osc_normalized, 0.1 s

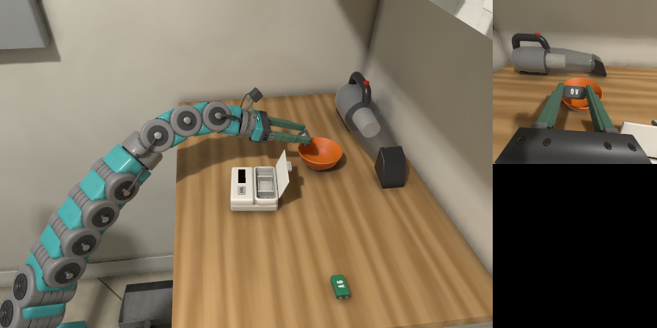R 801 324 1004, 96 1 -29, 0 -100 -6, 43. Camera 561 -458 1570, 9 76 -64, 99 -12 0

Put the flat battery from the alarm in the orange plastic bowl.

[0.035, -0.001, -0.016, 0.006, -0.019, 0.007, 0.18]
